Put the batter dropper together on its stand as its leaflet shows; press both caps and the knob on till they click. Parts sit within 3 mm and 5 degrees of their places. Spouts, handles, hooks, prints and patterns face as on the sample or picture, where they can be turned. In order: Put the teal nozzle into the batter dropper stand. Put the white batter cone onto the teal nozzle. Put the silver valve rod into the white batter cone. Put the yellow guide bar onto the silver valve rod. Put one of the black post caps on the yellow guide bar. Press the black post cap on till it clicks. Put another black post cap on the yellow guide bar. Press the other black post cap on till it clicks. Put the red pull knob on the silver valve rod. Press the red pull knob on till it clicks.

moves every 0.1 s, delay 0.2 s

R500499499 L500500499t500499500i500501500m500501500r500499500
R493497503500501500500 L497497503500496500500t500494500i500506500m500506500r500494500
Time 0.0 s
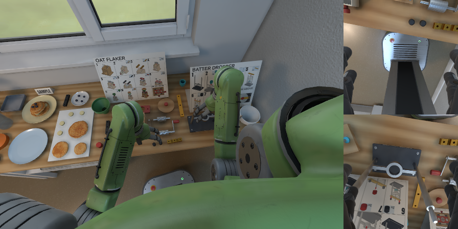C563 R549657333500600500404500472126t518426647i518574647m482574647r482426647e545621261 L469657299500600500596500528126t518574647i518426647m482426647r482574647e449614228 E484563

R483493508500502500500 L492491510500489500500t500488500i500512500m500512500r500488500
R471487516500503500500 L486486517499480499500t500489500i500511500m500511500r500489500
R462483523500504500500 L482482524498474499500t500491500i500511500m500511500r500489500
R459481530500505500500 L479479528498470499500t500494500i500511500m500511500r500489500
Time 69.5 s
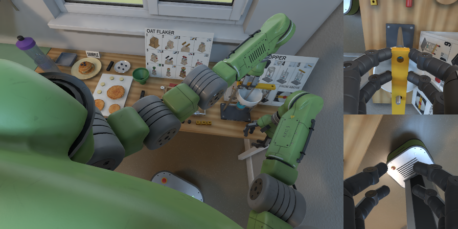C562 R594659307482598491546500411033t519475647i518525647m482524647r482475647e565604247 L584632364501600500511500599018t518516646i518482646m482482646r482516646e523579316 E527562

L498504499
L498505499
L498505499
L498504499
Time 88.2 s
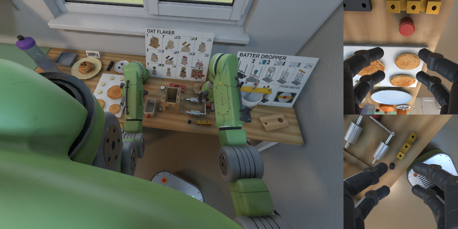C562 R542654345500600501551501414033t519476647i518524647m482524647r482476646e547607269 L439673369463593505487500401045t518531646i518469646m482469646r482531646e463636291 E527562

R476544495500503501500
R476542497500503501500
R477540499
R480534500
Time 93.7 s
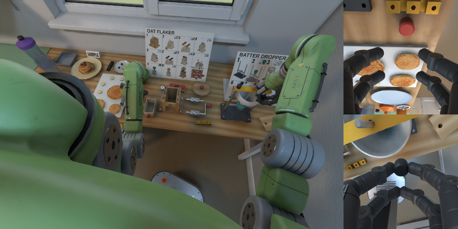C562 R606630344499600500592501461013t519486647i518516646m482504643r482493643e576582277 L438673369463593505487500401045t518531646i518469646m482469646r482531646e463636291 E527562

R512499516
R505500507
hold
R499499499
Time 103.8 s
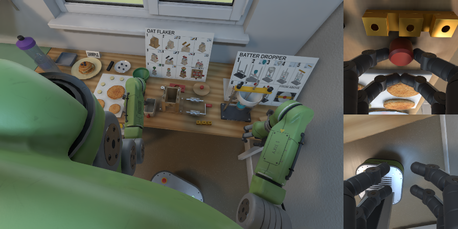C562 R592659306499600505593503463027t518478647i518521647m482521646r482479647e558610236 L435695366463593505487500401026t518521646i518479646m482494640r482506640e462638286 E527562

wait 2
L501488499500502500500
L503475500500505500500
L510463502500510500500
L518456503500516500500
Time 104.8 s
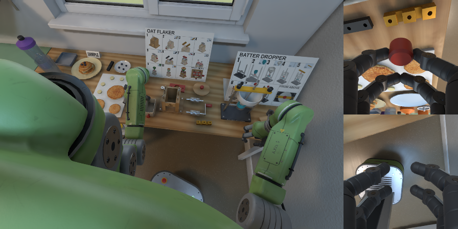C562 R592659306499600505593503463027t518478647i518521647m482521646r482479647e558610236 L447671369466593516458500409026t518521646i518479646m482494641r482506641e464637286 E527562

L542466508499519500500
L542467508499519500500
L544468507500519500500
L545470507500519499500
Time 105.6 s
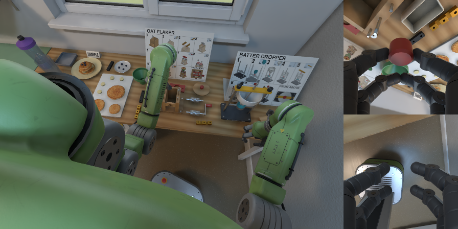C562 R592659306499600505593503463027t518478647i518521647m482521646r482479647e558610236 L483644376478593531417500444026t518521646i518479646m482494641r482506641e473629295 E527562

L548475504500519499500
L549476503500519499500
L549478502500519499500
L549479501500519499500
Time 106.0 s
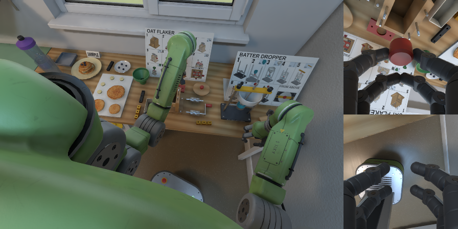C562 R592659306499600505593503463027t518478647i518521647m482521646r482479647e558610236 L504634379488593536405499470026t518521646i518479646m482494641r482506641e481622301 E527562

L549481500500519500500
L550482498501519500500
L550483496501519499500
L550484495500519499500
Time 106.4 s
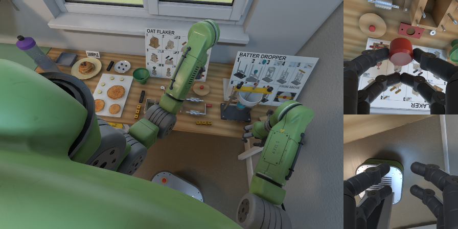C562 R592659306499600505593503463027t518478647i518521647m482521646r482479647e557610236 L530624379500593538400499502026t518521646i518479646m482494641r482506641e493613307 E527562

L551486494500519499500
L551488493500519499500
L551490492500519499500
L551492491500518499500
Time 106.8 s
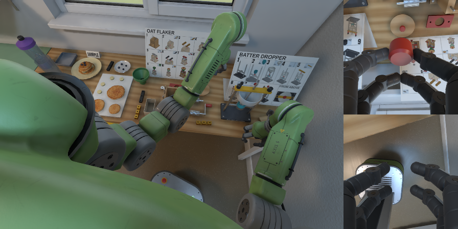C562 R592659306499600505593503463027t518478647i518521647m482521646r482479647e557610236 L553618377511593536405499530026t518521646i518479646m482494641r482506641e504607311 E527562

L552494490500519499500
L552497489501518499500
L552500489501513499500
L551502489500506499500
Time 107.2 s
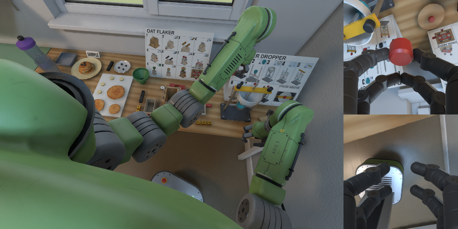C562 R592659306499600505593503463027t518478647i518521647m482521646r482479647e557610235 L576616373520593531417499556026t518521646i518479646m482494641r482506641e514600312 E527562

L548503490500502498500
L543505492
L531505494
L520504496
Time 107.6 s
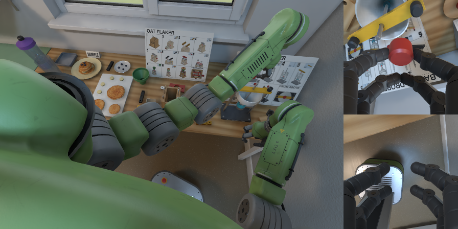C562 R592659306499600505593503463027t518478647i518521647m482521646r482479647e557610236 L598618369522593530420500560026t518521646i518479646m482494641r482506641e525590310 E527562

L508502499
hold
hold
hold
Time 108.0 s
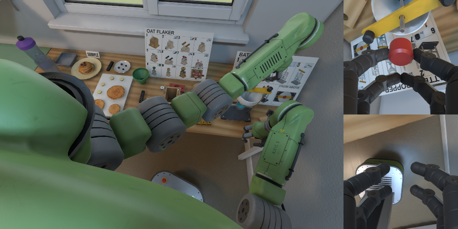C562 R592659306499600505593503463027t518478647i518521647m482521646r482479647e557610236 L604619368523593530420500560026t518521646i518479646m482494641r482506641e528587310 E527562

hold
hold
L497499500
hold
L497499500
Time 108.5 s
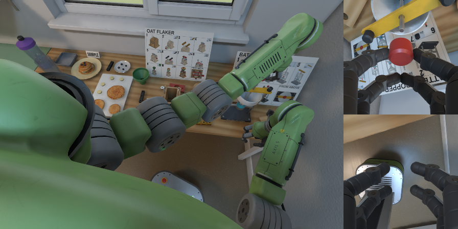C562 R592659306499600505593503463027t518478647i518521647m482521646r482479647e557610236 L604619368523593530420500560026t518521646i518479646m482494641r482506641e528587310 E527562

hold
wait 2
L498500499
L497501497
L496502496
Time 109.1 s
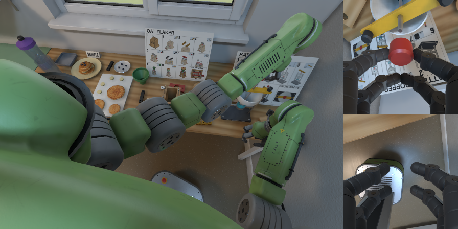C562 R592659306499600505593503463027t518478647i518521647m482521646r482479647e557610236 L603619368523593530420500560026t518521646i518479646m482494641r482506641e528587310 E527562

L496502495
L496501495
L496501496
L496503496t500483493i500522492
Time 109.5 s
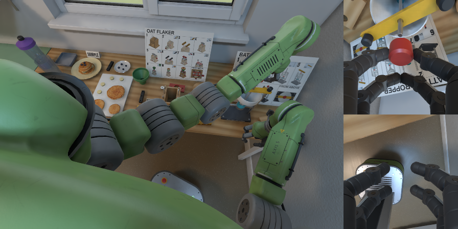C562 R592659306499600505593503463027t518478647i518521647m482521646r482479647e557610236 L602620367523593530420500560026t518521646i518479646m482494641r482506641e527590309 E527562

L496502496
L496503496
L497504497
L498503499
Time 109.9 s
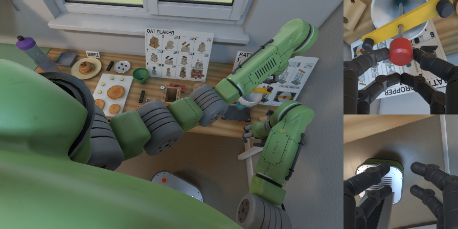C562 R592659306499600505593503463027t518478647i518521647m482521646r482479647e557610236 L601621366523593530420500560026t518521646i518479646m482494641r482506641e526592308 E527562

L498503500
L498504500
L499505499
L499504499
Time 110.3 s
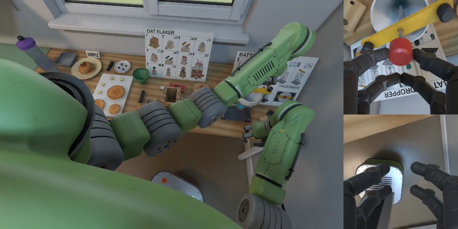C562 R592659306499600505593503463027t518478647i518521647m482521646r482479647e557610236 L601624365523593530420500560026t518520646i518479646m482494641r482506641e526593308 E527562

L500504499
L499503500
hold
hold
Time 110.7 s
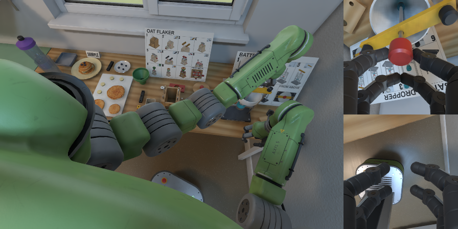C562 R592659306499600505593503463027t518478647i518521647m482521646r482479647e557610236 L602626365523593530420500560026t518520646i518479646m482494641r482506641e526594308 E527562

hold
Lt500491498i500512497m500503499r500497499
Lt500501500i500501500m500501500r500499500
Li500499500m500499500r500501500
L499500499t500501500i500499500m500498500r500502500
Lt500501500i500498500m500498500r500502500
Lt500502500i500498500m500497500r500503500
Lt500505500i500495500m500489503r500512503
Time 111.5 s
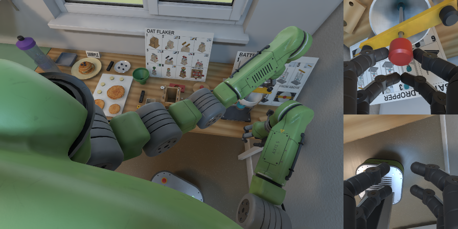C562 R592659306499600505593503463027t518478647i518521647m482521646r482479647e557610236 L602626365523593530420500560030t518523646i518476647m482492642r482508642e526594308 E527562

Lt500504500i500497500m500486504r500514504
Lt500501500i500499500m500487504r500513504
Lm500492502r500508502
L498495500m500495501r500505501
